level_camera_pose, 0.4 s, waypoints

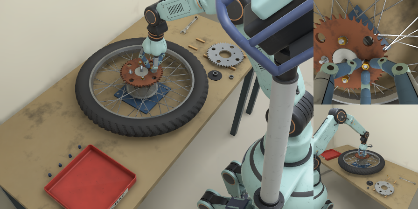R -24 934 1024, -9 100 -1, 94 9 -32, 19, tips 0 -17 146, 15 9 146, -15 8 146. Base. Camera 1083, -1 75 66, 100 1 0
R494733506491600499594509468019t500500500i500500500m500500500 B500500500

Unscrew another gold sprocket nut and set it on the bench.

R494734506491600499594509468013t500504500i496498500m504498500
